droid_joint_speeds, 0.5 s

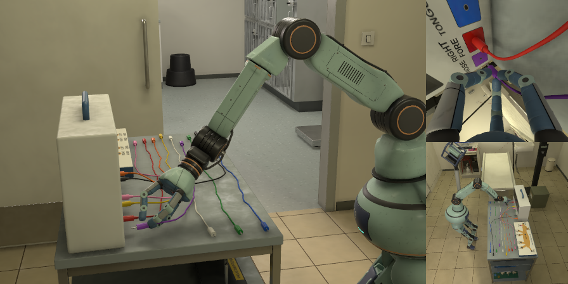R joints -14 40 97 116 29 89, 631 281 47, 55 61 -57, -82 26 -52, 10, tips 0 -19 147, 9 4 146, -9 5 146. Torso joints 272. Base. Camera 446 1472 621, 3 -95 -30, -100 -2 -1

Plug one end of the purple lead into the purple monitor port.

[-0.04, 0.04, 0.02, 0.49, 0.02, -0.35, 1.00, 0.000, 0.000, 0.000, 0.000, 0.000, 0.000, 0.000, 0.000, 0.000, 0.000, 0.000, 0.000, 0.000]
